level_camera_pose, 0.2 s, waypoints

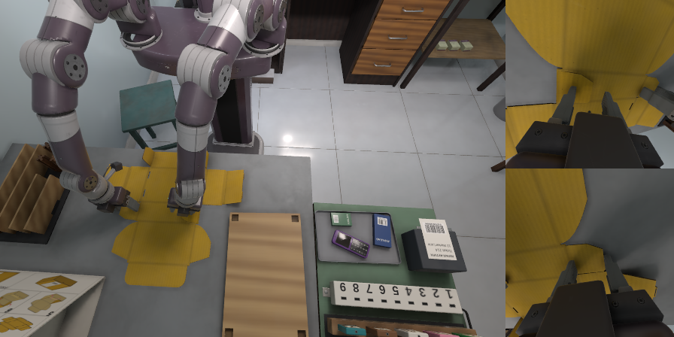R -437 784 253, 7 100 -1, -100 7 5, 53. L -243 771 241, -35 94 2, -94 -35 5, 50. Base. Camera 799, -1 89 45, 100 1 0
R391696313507600499400507505053 L439693310465594502406465505050 B500500500

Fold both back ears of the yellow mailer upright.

R392692313510600499401510505050 L439694310464593502407464505050
